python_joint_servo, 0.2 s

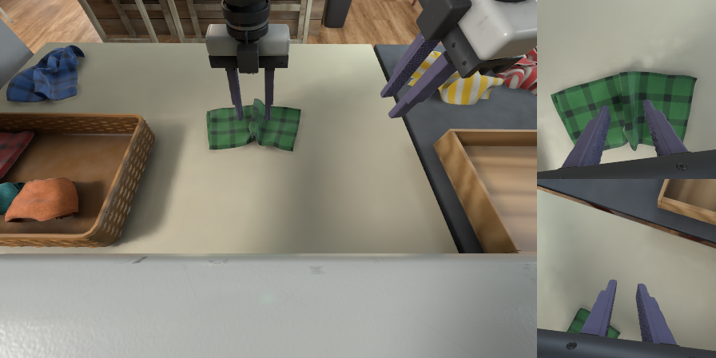R joints 133 50 -113 117 -72 82 -37, 425 -209 906, 21 0 -98, -96 -17 -21, 30. L joints 106 12 -105 78 108 -83 63, 500 32 809, -1 0 -100, 0 -100 0, 50. Torso joints 193. Base. Head 0 60. Camera 137 0 1145, 50 0 -87, 0 -100 0
right.servo_j([2.320, 0.864, -1.972, 2.045, -1.254, 1.438, -0.651])
right.gripper.move(0.030)
left.servo_j([1.853, 0.211, -1.827, 1.355, 1.889, -1.452, 1.091])
left.gripper.move(0.050)
torso.move(0.193)
base.move(0.000, 0.000, 0.000)
head.move(0.000, 1.046)

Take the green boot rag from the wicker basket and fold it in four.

left.servo_j([1.841, 0.213, -1.832, 1.360, 1.879, -1.440, 1.094])
left.gripper.move(0.042)
